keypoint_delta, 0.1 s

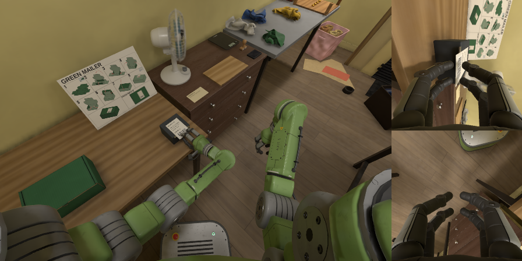R 305 687 351, 0 100 0, -99 0 12, 12, tips 19 -15 146, 18 14 146, -18 14 147, -18 -14 146. L -48 737 450, -65 34 68, -23 -94 25, 15, tips 18 17 146, 18 -14 147, -18 -16 147, -18 14 147. Base. Camera 817, 0 84 55, 100 0 0

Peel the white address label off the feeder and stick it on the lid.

R500500500505500499496500500t500500500i500500500m500500500r500500500 L492500508502508498498491502t500496500i500506499m500505500r500494499 B500500500
